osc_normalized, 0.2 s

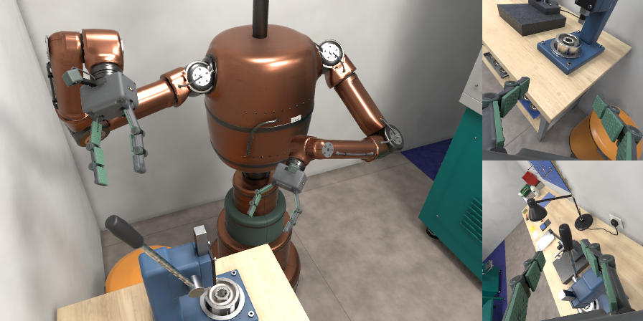R 575 -532 534, 84 -8 -53, -32 -87 -37, 70. L 452 -153 111, 50 -68 -54, -81 -59 0, 116. Camera 1149 -508 982, -73 28 -63, 35 93 0

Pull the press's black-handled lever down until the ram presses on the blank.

done
